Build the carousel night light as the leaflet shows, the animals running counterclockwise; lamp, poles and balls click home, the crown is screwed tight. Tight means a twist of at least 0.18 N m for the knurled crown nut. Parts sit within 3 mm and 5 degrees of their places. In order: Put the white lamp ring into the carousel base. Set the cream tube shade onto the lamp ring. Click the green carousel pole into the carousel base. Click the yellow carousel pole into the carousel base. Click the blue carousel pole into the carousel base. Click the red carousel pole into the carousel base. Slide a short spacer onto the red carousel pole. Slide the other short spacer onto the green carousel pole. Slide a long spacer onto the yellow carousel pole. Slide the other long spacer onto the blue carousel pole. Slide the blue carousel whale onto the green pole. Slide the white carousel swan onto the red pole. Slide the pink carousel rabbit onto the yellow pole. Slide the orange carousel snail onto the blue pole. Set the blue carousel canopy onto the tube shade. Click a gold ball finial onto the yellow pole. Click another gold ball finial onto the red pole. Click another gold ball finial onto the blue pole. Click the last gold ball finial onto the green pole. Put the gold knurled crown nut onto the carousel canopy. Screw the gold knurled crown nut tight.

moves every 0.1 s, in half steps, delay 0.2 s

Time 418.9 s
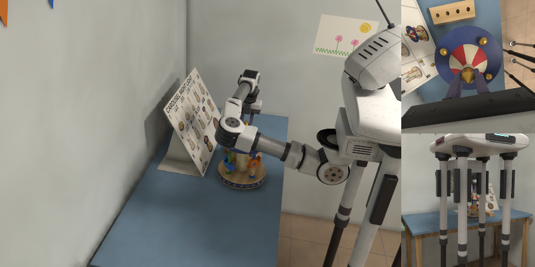C531 R557713623499600500597500475027e531669538

R499500499500606500500
R499500499500606500500
R499500499500606500500
R500500500500606500500e502488496
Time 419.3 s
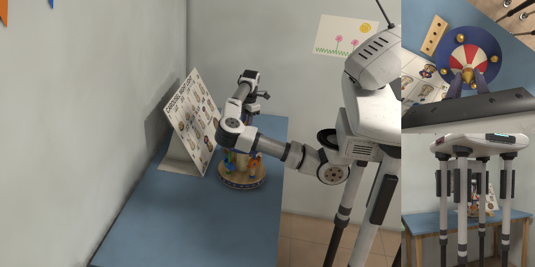C531 R557713623500600500541500409027e531669538

R500500500501606501500
R500500500501604501500
R500500500501606499500e499504499
R500500500501606499500e502482493
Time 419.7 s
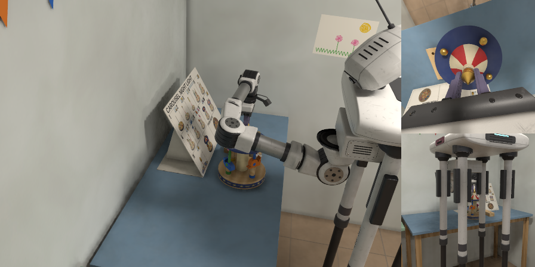C531 R557713622500600500465500406027e531669538

R500500500503606500500
R500500500503606500500
R500500500501602499500
R500500500500584500500
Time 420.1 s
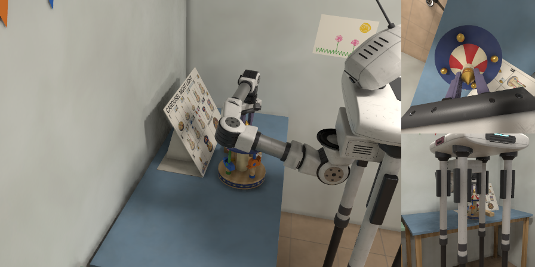C531 R557713622500600500409500458027e531669538

R500500500500560500500
R500500500500534500500
hold
hold
